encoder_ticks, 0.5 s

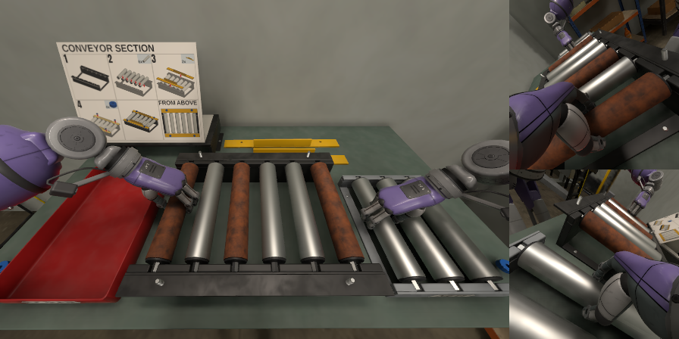R joints 88 84 -73 105 121 -67 -83, 383 -326 36, -1 0 -100, -1 100 0, 38, tips 15 22 124, 24 75 125, 5 75 125, -10 40 61. L joints 97 71 -73 117 109 -63 -52, 405 192 76, 0 0 -100, 0 100 0, 38, tips 15 -22 124, 24 -75 125, 6 -75 125, -10 -40 61. Torso joints 369. Base. Head 0 47. Camera 184 0 447, 68 0 -73, 0 -100 0
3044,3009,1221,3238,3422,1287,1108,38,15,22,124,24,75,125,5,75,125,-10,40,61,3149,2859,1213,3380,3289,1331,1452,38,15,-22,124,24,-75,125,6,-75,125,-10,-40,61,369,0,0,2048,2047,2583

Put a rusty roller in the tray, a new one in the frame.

3085,3029,1271,3271,3436,1223,1168,23,19,59,110,22,55,120,5,56,118,-10,41,57,3193,2876,1257,3390,3334,1267,1477,23,19,-59,110,22,-53,120,6,-54,119,-10,-42,57,369,0,0,2048,2047,2583
